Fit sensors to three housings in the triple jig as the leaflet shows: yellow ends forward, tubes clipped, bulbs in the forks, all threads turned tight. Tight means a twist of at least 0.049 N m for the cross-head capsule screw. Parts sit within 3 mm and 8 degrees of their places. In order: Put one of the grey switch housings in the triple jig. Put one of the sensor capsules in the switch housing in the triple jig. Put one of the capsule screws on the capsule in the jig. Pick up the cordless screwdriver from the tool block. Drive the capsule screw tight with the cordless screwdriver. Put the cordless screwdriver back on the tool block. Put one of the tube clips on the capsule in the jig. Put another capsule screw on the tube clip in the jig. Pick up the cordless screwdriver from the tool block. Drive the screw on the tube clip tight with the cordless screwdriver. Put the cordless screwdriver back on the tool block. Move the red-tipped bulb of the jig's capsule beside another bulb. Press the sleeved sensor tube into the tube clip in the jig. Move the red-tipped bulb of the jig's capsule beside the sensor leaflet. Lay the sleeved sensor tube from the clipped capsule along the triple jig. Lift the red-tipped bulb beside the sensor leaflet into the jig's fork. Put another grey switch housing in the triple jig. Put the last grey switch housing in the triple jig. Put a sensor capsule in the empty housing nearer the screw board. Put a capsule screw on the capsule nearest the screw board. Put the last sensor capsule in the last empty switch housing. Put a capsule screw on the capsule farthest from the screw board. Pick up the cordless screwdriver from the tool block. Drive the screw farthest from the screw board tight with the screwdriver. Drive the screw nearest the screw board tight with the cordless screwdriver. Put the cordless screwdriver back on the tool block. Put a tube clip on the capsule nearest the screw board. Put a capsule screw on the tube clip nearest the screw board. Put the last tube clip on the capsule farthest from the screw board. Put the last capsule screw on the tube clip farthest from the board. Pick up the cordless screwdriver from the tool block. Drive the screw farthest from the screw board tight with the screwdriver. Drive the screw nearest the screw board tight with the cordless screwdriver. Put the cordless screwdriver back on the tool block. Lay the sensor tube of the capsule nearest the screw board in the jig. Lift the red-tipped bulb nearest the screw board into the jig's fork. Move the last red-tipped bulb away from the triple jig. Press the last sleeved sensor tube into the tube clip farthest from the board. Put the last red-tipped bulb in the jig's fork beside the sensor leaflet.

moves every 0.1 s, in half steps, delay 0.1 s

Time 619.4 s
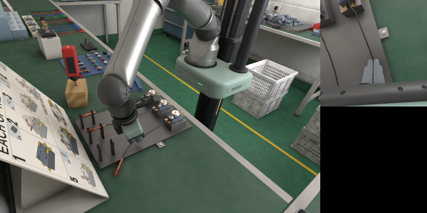C536 R493617364526593525537515408000e507513419

R496496501504522499500
R496496501504524499500
R498498501504524499500
R498498501504522499500
R498498501503520500500
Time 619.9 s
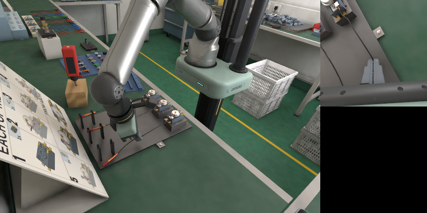C536 R493616365532592523517519403000e506513420

R497498500502516499500
R497498500502508499500
hold
R500502497498494501500
R503502495496486501500
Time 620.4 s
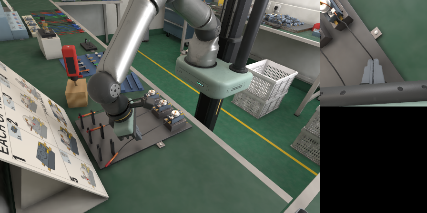C536 R493616365535591522508520402000e506513420

R506502495496480501500
R506502495496478501500
R508504494496478501500
R508504494496478501500
R509504495496476501500
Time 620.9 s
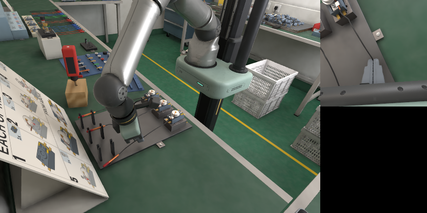C536 R495617363530592524527517405000e507513419

R509502495494476499500
R508502494494478499500
R506502492496478501500
R508504494496478501500
R508504494494478499500
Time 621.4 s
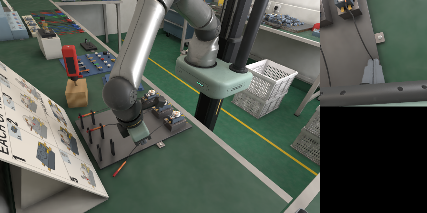C536 R497617361524594526547512413000e509513418

R508502494496478498500
R508502494496478498500
R508502494496478498500
R508502494496478498500
R508502494497480500500
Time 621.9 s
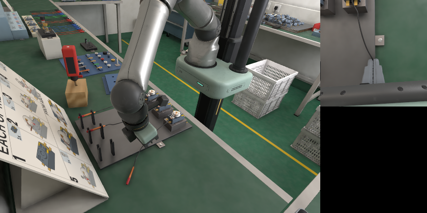C536 R499618360520594527565508424000e510513417

R505502496497484500500
hold
hold
R500500500500500500512
hold
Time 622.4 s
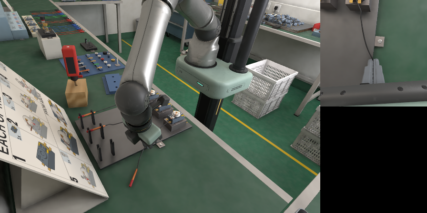C536 R500618359517595527572507431006e511513416

hold
R500496500
R499490498
R496484495
R498478494
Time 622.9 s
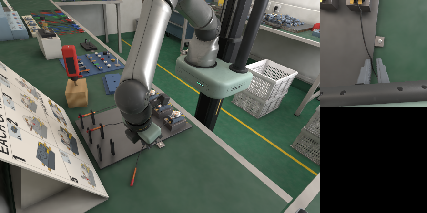C536 R500617359517595527572507431012e511513416

R503462497498502501500
R511448501494504505500
R529434507485508510500
R547426510479514515500
R556422513477518519500
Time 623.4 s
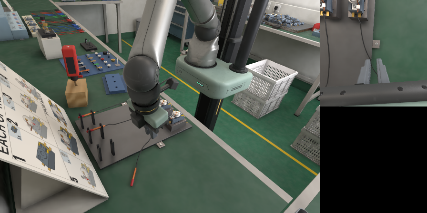C536 R504603359513597518568505427012e515502422

R554428512477518519540e562412565
R543442511482514515540e551436554
R528460508488510510540
R513480503494504505540
R506494501498500501533
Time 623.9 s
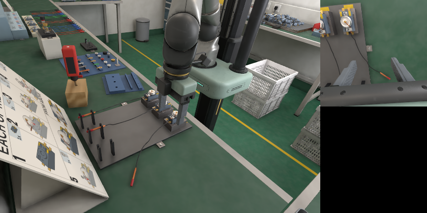C536 R516588362500600500557500418087e530481437

hold
R500500500
R497502497500498500460
R491506489500492500460
R483512480500484500460
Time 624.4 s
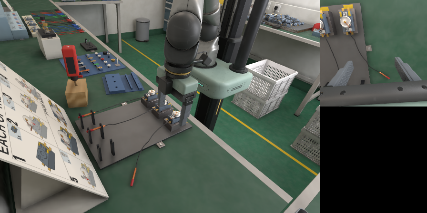C536 R516588362500600500558500419073e530481437

R473520471500474500460
R465524461500466500461
R463524458500464500500
R464524457500464500500
R464526457500462500500
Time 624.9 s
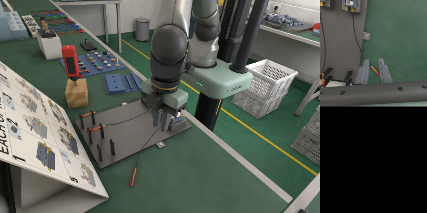C536 R507593352500600500579500439018e523489430

R463526458500462500500
R463526458498464501500
R464526457498464501500
R464526457500464500500
R465524461500466500500
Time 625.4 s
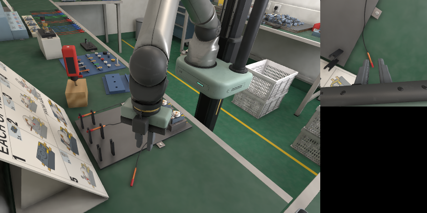C536 R497601340500600500596500470018e515503421

R473518468498474501500
R481512477498482501500
R491506489500490500500
hold
hold
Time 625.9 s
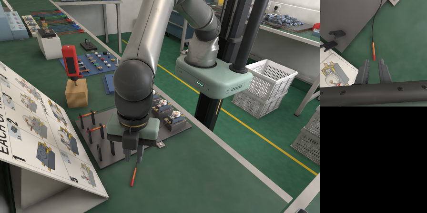C536 R492604334500600500599500489018e511513416

R500524500
R500550500
R500566500500502500500
R500570500
R500560500
